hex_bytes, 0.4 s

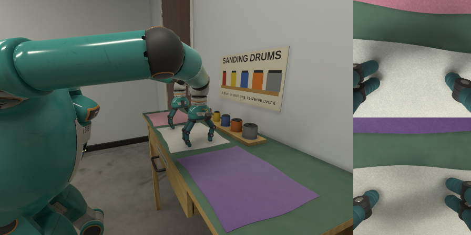R 79 277 611, -1 100 -1, -94 -1 -34, 80, tips 0 -49 145, 12 48 147, -12 48 147. L 11 279 824, 1 100 0, 94 -1 34, 79, tips 0 49 145, 12 -48 146, -12 -47 147. Base. Camera 1160, -1 28 96, 100 5 0

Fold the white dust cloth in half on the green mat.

8027FE8458008008005D08008008008008008008008008007FE8008498008008005DB800800800800800800800800800800800800
